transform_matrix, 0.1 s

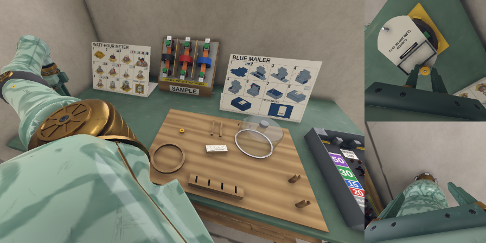R 167 -253 440, -1 0 -100, -63 -78 0, 110. L -67 816 1003, 0 0 -100, 18 98 0, 30. Base. Head 58 44. Camera 113 70 1368, 38 61 -69, 85 -52 0
right matrix: 0.778 -0.629 -0.009 0.167 -0.629 -0.778 0.002 -0.253 -0.008 0.004 -1.000 0.440; gripper: 0.110
left matrix: -0.984 0.177 -0.001 -0.067 0.177 0.984 -0.001 0.816 0.001 -0.001 -1.000 1.003; gripper: 0.030
base: 0.000 0.000 0.000
head: 1.019 0.767

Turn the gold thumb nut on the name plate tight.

right matrix: 0.778 -0.629 -0.009 0.167 -0.629 -0.778 0.003 -0.253 -0.009 0.004 -1.000 0.440
left matrix: -0.980 -0.197 0.000 -0.067 -0.197 0.980 0.000 0.815 0.000 0.000 -1.000 1.004
